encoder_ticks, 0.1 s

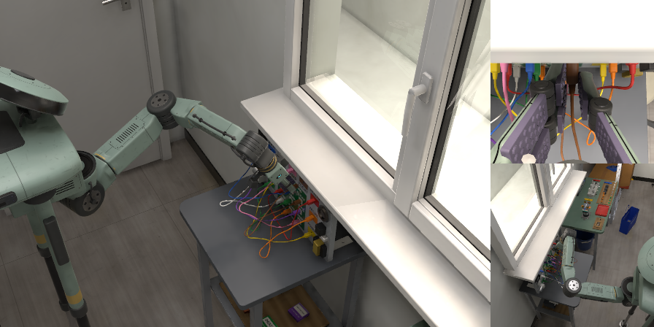R joints -19 107 80 97 -78 -89 -74, 782 -276 985, 51 -4 -86, -8 -100 0, 11. Torso joints 612. Base. Camera -63 -1390 2361, 39 63 -68, 84 -54 -1
1831,3263,2963,3148,1161,1039,1208,11,612,0,0,2048

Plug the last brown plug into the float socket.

1830,3262,2962,3148,1161,1039,1208,0,612,0,0,2048
